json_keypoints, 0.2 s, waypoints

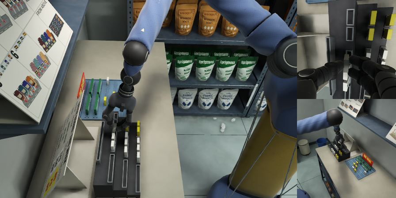R 311 -830 185, 18 -20 -96, -30 92 -24, 8, tips 0 -16 177, 15 14 178, -15 13 179. Base. Camera 947 -506 1037, -69 -20 -70, -32 95 5
{"arm": {"points": [289.4, -806.5, 300.9, 315.5, -842.7, 188.6, 307.2, -817.3, 181.9], "thumb": [0.0, -16.3, 176.7], "index": [15.2, 14.1, 178.4], "middle": [-15.2, 13.4, 178.6]}, "base": [0.0, 0.0, 0.000]}

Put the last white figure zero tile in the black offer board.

{"arm": {"points": [288.2, -802.5, 291.8, 313.5, -838.1, 179.6, 307.3, -819.8, 174.2], "thumb": [0.0, -8.5, 173.9], "index": [15.2, 8.8, 176.7], "middle": [-15.2, 7.4, 176.2]}, "base": [0.0, 0.1, 0.000]}
